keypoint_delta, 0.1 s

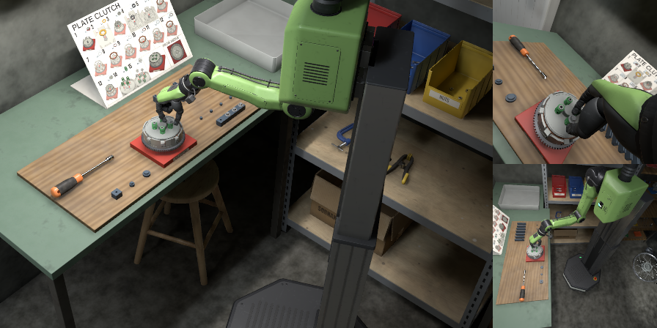R -184 1347 1608, 0 100 0, -93 0 36, 12, tips 15 28 125, 16 65 126, 7 45 75, -10 41 67. Base. Camera 2317, 3 69 73, 100 -4 0

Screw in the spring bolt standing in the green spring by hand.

R500500500495499502505499498t487505500i512495500m500500500r500500499
